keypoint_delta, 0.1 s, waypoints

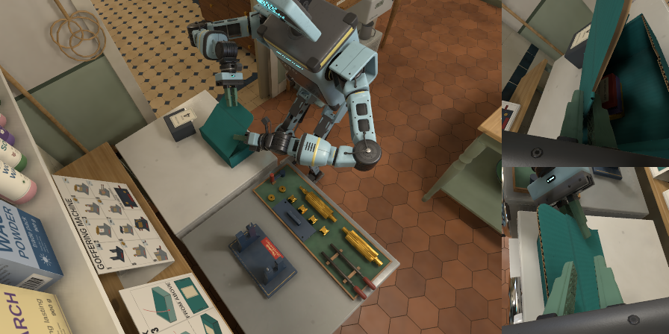R -162 879 841, 3 68 -73, -66 -54 -53, 22. L -150 978 739, -86 29 42, 45 81 37, 7. Base. Camera 1108, -8 85 52, 100 9 0

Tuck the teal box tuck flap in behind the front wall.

R511522498499500502499501502 L500500500497493499503505504 B501500500
